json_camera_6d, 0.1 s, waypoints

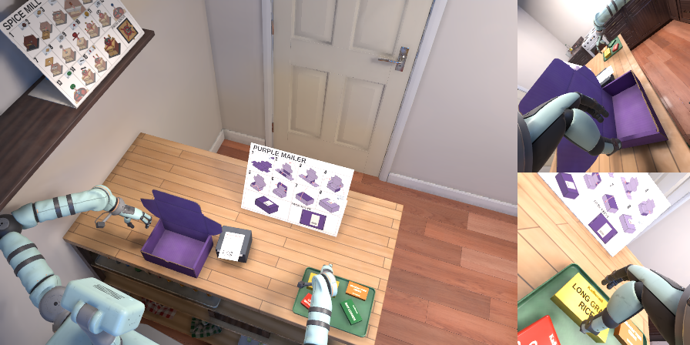R 239 398 1584, 3 62 79, 35 -74 57, 67, tips 13 1 105, 17 79 106, 3 81 105. L -443 197 1599, 3 62 79, -100 8 -3, 40, tips 12 -13 104, 18 -65 105, 4 -66 105. Base. Camera 2446, -3 -62 -79
{"right": {"position": [0.239, 0.398, 1.584], "rotation": [-0.935, -0.261, 0.239, 0.353, -0.741, 0.571], "gripper": 0.067, "thumb": [0.013, 0.001, 0.105], "index": [0.017, 0.079, 0.106], "middle": [0.003, 0.081, 0.105]}, "left": {"position": [-0.443, 0.197, 1.599], "rotation": [0.079, 0.784, -0.616, -0.996, 0.080, -0.026], "gripper": 0.040, "thumb": [0.012, -0.013, 0.104], "index": [0.018, -0.065, 0.105], "middle": [0.004, -0.066, 0.105]}, "base": [0.000, 0.000, 0.000]}

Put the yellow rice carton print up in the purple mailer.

{"right": {"position": [0.240, 0.408, 1.598], "rotation": [-0.931, -0.269, 0.248, 0.365, -0.737, 0.569], "gripper": 0.058, "thumb": [0.013, 0.004, 0.105], "index": [0.017, 0.078, 0.106], "middle": [0.003, 0.079, 0.105]}, "left": {"position": [-0.443, 0.197, 1.600], "rotation": [0.081, 0.784, -0.615, -0.996, 0.079, -0.031], "gripper": 0.040, "thumb": [0.012, -0.013, 0.104], "index": [0.019, -0.065, 0.105], "middle": [0.004, -0.066, 0.105]}, "base": [0.000, 0.000, -0.001]}
